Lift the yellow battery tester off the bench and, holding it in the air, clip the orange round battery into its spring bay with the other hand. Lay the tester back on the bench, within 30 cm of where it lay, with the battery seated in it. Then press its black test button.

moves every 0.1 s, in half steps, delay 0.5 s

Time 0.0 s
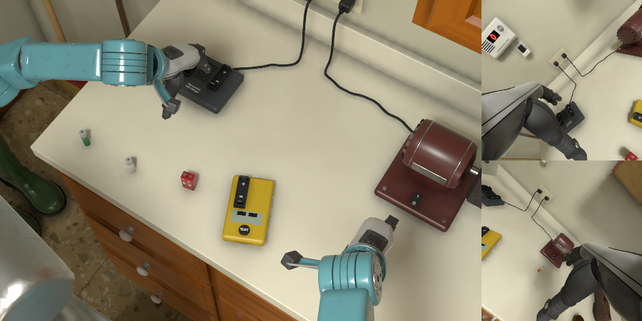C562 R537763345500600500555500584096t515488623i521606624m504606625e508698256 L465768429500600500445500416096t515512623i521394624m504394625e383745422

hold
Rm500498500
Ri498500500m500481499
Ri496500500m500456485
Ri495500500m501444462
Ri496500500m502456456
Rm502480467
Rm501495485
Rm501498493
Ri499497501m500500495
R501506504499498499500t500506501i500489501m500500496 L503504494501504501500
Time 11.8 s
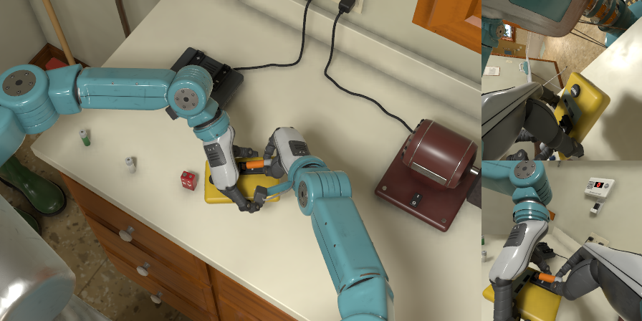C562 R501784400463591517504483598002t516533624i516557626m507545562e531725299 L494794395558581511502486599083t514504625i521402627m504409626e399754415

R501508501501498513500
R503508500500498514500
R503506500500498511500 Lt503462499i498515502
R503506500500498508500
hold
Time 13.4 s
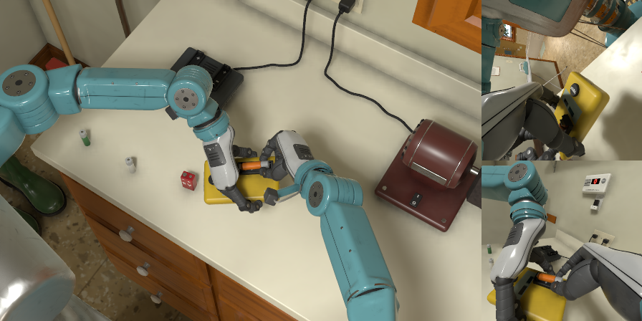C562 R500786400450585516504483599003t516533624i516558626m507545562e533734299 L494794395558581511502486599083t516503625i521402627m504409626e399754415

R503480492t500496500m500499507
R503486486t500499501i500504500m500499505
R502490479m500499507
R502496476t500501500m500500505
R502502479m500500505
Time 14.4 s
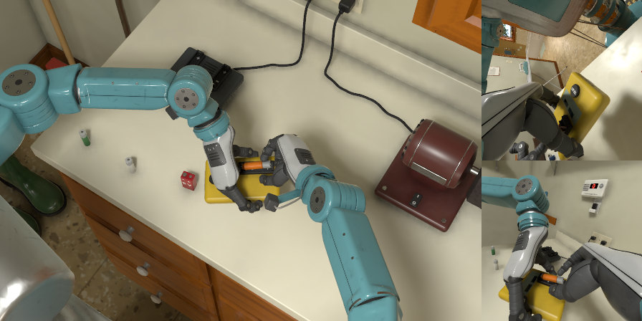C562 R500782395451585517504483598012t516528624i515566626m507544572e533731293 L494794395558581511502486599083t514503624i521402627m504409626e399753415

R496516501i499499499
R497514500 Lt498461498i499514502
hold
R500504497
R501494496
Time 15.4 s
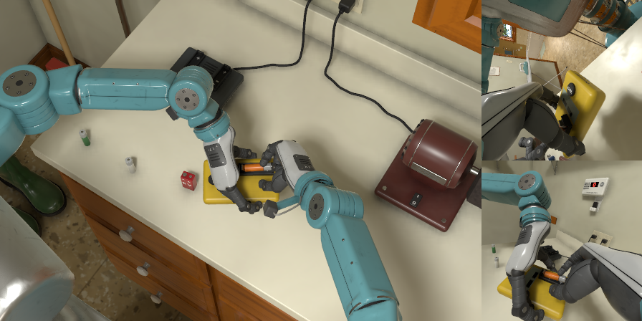C562 R500785395450585517504482598012t516528624i515566625m506543575e534732294 L494795395557581510502486599083t517503625i521401626m504408626e399754415

hold
hold
hold
Lt503462499i498515502
R497506500
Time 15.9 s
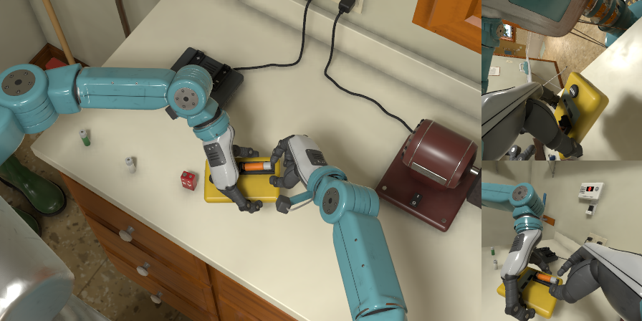C562 R506778393450585516504483599011t516528624i515566626m506543574e534731290 L494794395558581511502486599083t513503625i522402626m504408626e399753415

R494512500
R492518500
R490518501
R490516504
R491512503
R493510501 Lt503461498i499514502
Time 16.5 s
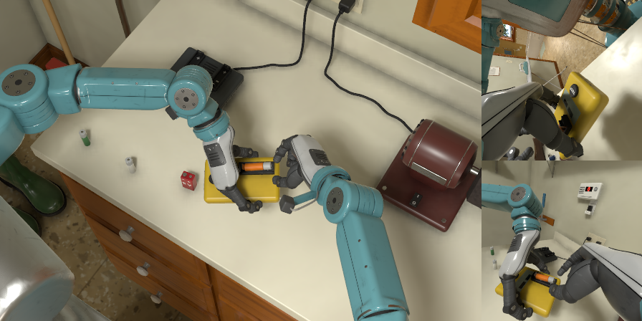C562 R505779393451585516504483599011t516528624i515566625m506543575e534731290 L494794395558581511502486599083t514503625i521402626m504408626e399753415

R496508501
R496508501
R496508501
R493508501
R493508501
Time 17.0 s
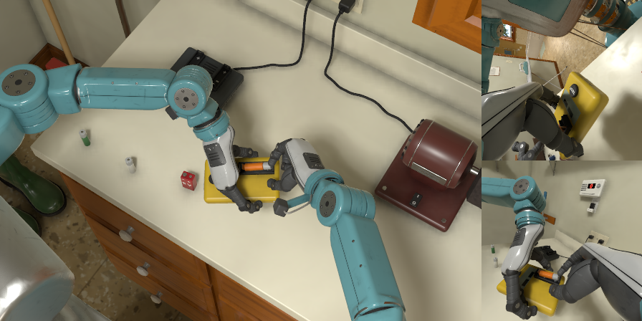C562 R503782393450585516504483599011t516528624i515566625m506543575e534732292 L494794395558581511502486599083t514503625i521402626m504408626e399753415

R496506501
R496506501
R496506501
R497504500
Lt500461498
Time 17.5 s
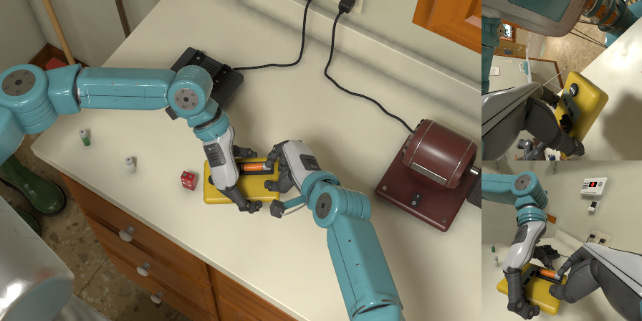C562 R502784394451585516504483599011t516528624i515565625m506543575e534732292 L494794395558581511502486599083t516503625i521401626m504408626e399753415

hold
R499492499i499501501
R501482496
R509470494
R517464492i500499500
R527466493
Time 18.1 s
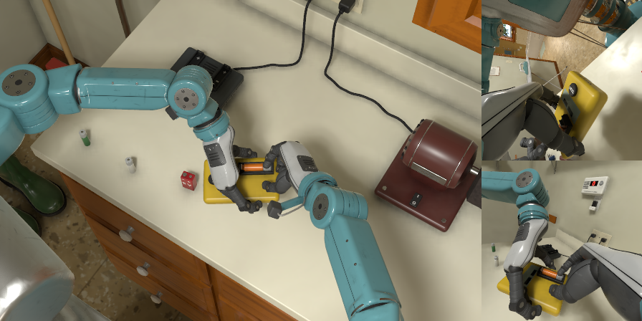C562 R501785394450585517504483598011t516528624i515565625m506543575e534733293 L494794395558581511502486599083t516503625i521401626m504408626e399753415

R528474495
R520486497
hold
hold
hold
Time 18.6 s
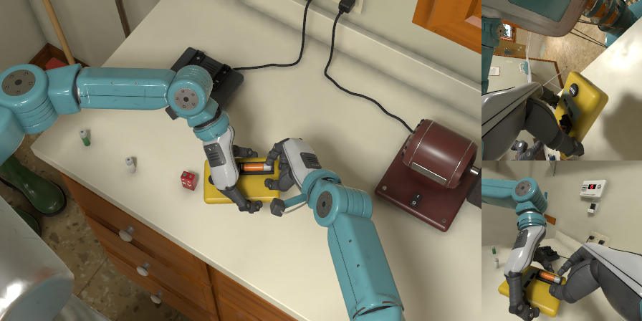C562 R503780393450585516504483599012t516528624i515567626m506543575e534731291 L494794395558581511502486599083t515503625i521401626m504408626e399753415

R503500494t499495500i500505499 L500502500500492500500t500461498i499514502
R507498490t499489500i500511499 L500506500497484500500
R510496487t500484501i500516500 L500510500496474499500
R511494486t500485500i500515500 L500512500496466499500
R516494482i500509500 L497514500494462500500e477490514
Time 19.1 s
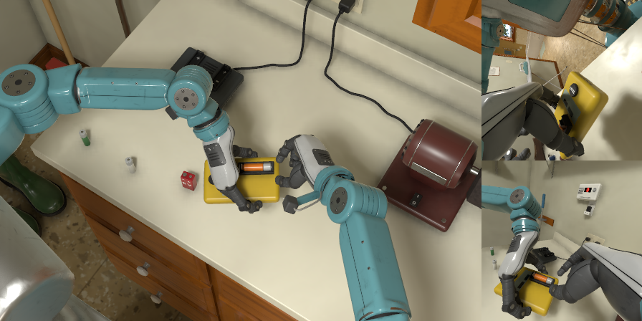C562 R507777392450585516504483599012t516528624i515566626m506543575e534731289 L494794395558581511502486599083t515503625i521401626m504408626e399753415

R519492476 L499514499494462500500e479484512
R522492473 L500514500494462500500e486482508
R523490472 L500514500496462499500e491480506
R524490471 L500512500494462497500e497476503
R524490468 L499514499493462499500e499476501
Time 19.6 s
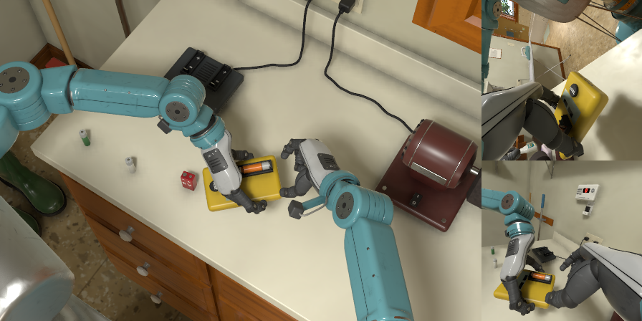C562 R509776389451585517504483598035t515512625i515582625m506543575e534732287 L494797395555581521480488597083t514503625i521401626m504408626e396754417

R527490468 L500514500493462499500
R526490469 L501514499494462500500
R526490469 L501514499494462500500
R524490468 L500514500494460500500
R524490468 L500516500494462500500
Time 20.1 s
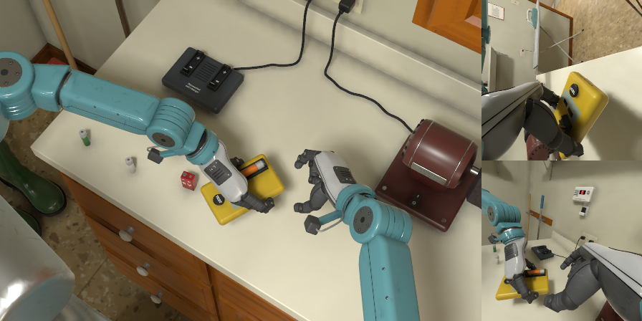C562 R516773381451585517504483598039t515509624i515584625m506543575e534734278 L493801396545582536445494583083t514503625i521401626m504408626e392748419

R526490469 L500516500494462500500
R526490469 L501516501496464499500
R526492469 L501516501494466497500
R524492471 L501516501496468499500
R523492472 L500518500496470499500
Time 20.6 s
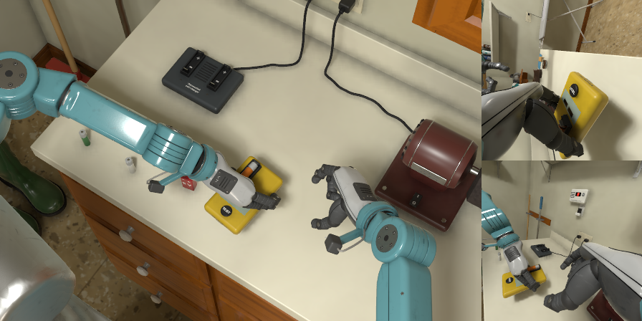C562 R523771373450585517504483598039t515509624i515584625m506543575e534736271 L493806397531584545420498560083t514503625i521401626m504408626e395749418

R520492475 L500522500496474499500
R517492478 L501524501497476500500
R514494483 L501528501497480500500
R511496486 L500534500497484500500t502461498i499513502
R509496489 L499534499e507518490
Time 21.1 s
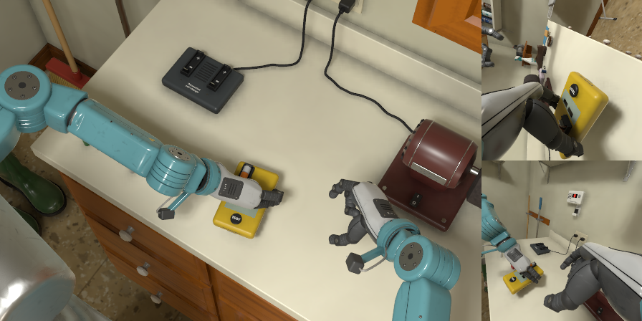C562 R529768365450585517504483598039t515509624i515584625m506543575e533738265 L493811397518585549405501533083t514503625i521401626m504408626e398756415

R507496490 L500532500500496500500e504514493
L500518500
hold
R500500500
hold
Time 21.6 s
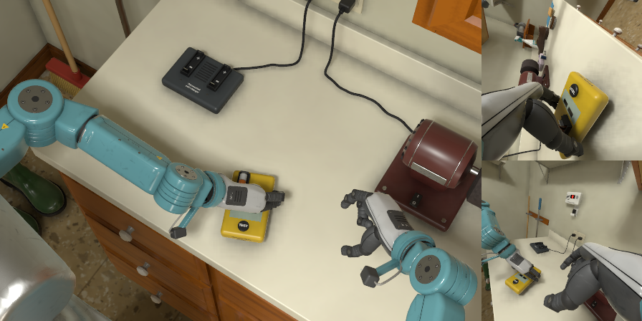C562 R533767361450585516504483599039t515509624i515584625m506543575e532739263 L493819398510587549401502517083t514503625i521401626m504408626e401763412

hold
Lt501480501i499506501m500505500
Lt500499500i500499500m500501500
L500496497t500501500m500499500
L499492496t500501500i500498499m500498500
L497480489t500501501m500498500
L496464479t500502500m500497500
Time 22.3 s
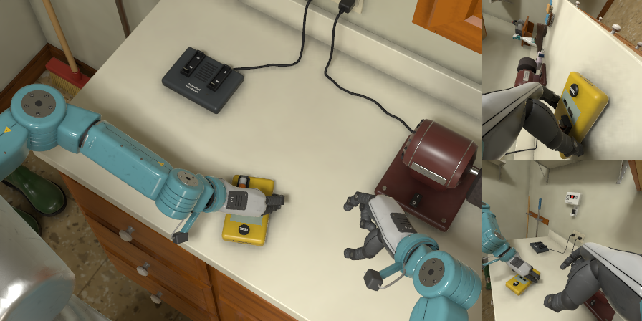C562 R533767360451585516504483599039t515509624i515584625m506543575e532739263 L493821398510586549401502516083t514503625i521401626m504408626e401764412

L490448467500500503500t500506499i500495499m500489500
L483442463501498504500i500493498m500488500
L471454461503494511500i500492498
L458470463503488520500e518464490
L449482465503486523500e520466489
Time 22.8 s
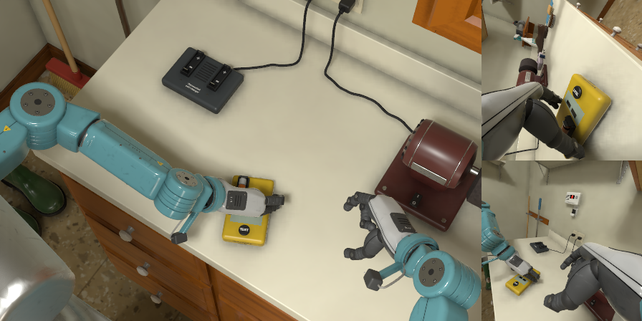C562 R533767360450585516504483599039t515509624i515584625m506543575e532739263 L492817395510586549401502516088t515507625i521403627m504405626e402762412

L448488470503488523500t501501500
L458494477503490520500i500499500
L470494484501492516500
L483498488501494510500
L493500496
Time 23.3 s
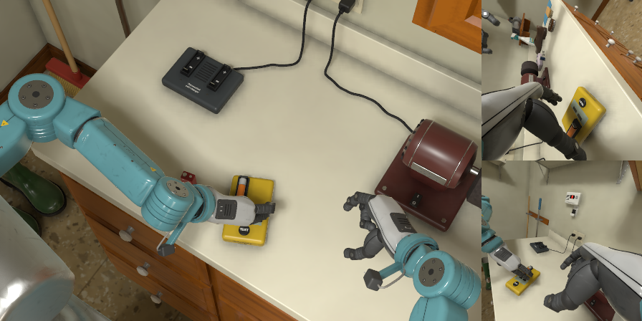C562 R533767360450585516504483599039t515509624i515584625m506543575e532739263 L483807386497586551401490510096t515511623i521395624m504393626e405753411

hold
hold
hold
L501512501
L500524503
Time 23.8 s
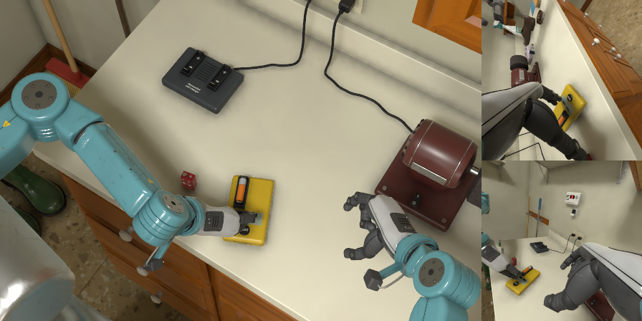C562 R533767360450585516504483599039t515509624i515584625m506543575e532739263 L476806382484584552402479503096t516512623i521395625m504393626e408751409

L500528503
L501524501
L500520500
L500518500
L500514500
L500510500
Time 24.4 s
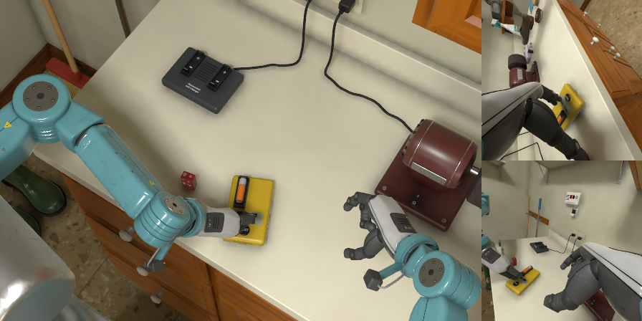C562 R533767360451585516504483599039t515509624i515584625m506543575e532739263 L476809382484584552402479503096t516512623i521396625m504393626e408753409

hold
Li502497499
L500496503
L500484503
L500468500i502497499
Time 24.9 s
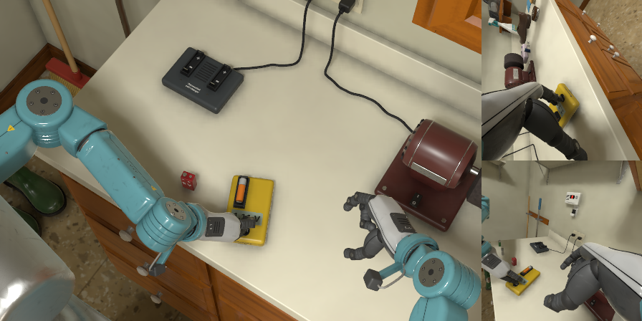C562 R533767360451585516504483599039t515509624i515584625m506543575e532739263 L476813382484584552402479503096t516512623i520396625m504393626e408756409

L499454499
L493438499i500499500e496460504
L483428497i499501500e491454508
L461426491e480452514
L437428487e471460519
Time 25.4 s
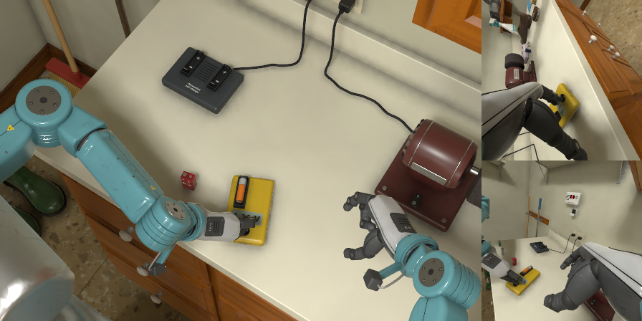C562 R533767360450585516504483599039t515509624i515584625m506543575e532739263 L476811383484584552402479503096t516512623i522395624m504393626e408754409

L427430485e466462522
L428440486e470464515
L445452489e477466508
L461468491e482470507
L479484496e492476500
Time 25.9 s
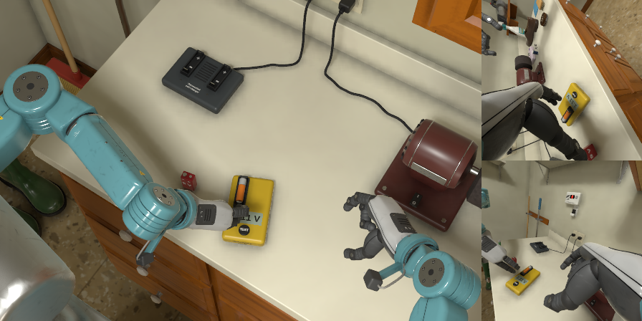C562 R534767360450585516504483599039t515509624i515584625m506543575e532739263 L470794381484584552402479504096t516512623i521395624m504393626e404743412

hold
hold
hold
hold
hold
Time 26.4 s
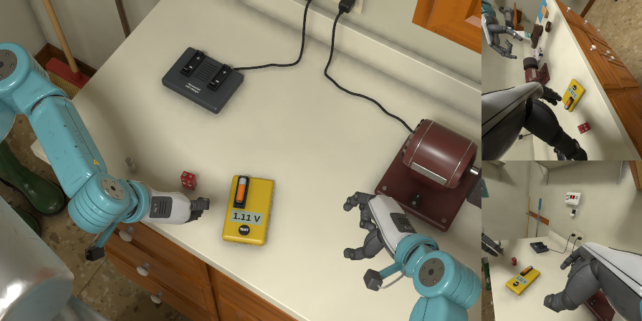C562 R533767360450585516504483599039t515509624i515584625m506543575e532739263 L455781378484584552402480504096t516512623i521394624m504393626e398735415

hold
hold
hold
hold
hold
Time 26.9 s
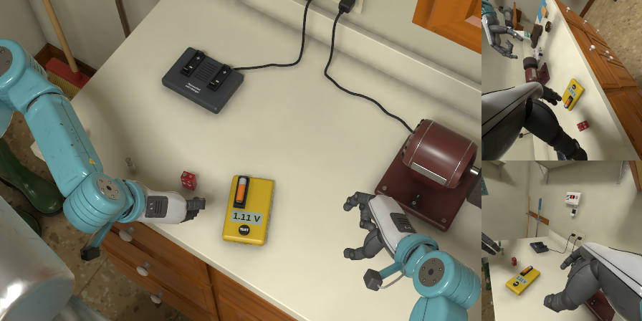C562 R533767360451585516504483599039t515509624i515584625m506543575e532739263 L455781378484584552402479503096t516512623i521394624m504393626e398735414

hold
hold
hold
hold
hold
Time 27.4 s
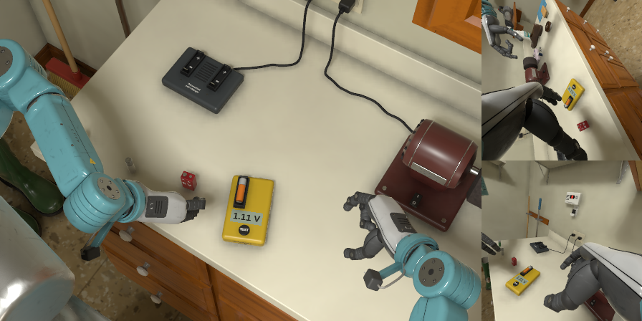C562 R533767360451585516504483599039t515509624i515584625m506543575e532739263 L455781378484584552402479503096t516512623i521394624m504393626e398735414

hold
hold
hold
hold
hold
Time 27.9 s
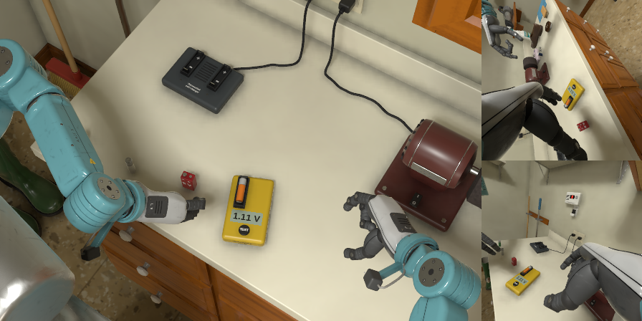C562 R533767360451585516504483599039t515509624i515584625m506543575e532739263 L455781378484584552402479503096t516512623i521394624m504393626e398735414

done
